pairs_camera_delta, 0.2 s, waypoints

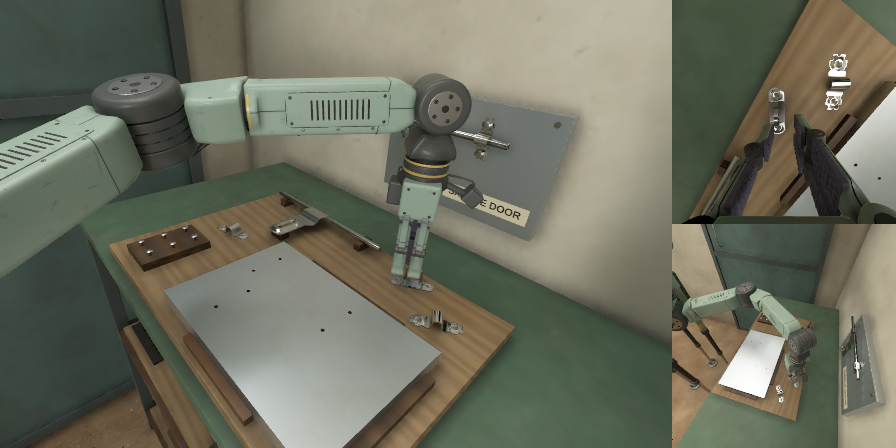R 117 58 584, -6 87 48, -26 45 -85, 25. Camera 406, 6 -87 -49

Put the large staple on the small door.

position x=+1 y=+21 z=+14 rotation rx=+0.5 ry=-0.3 rz=-0.6
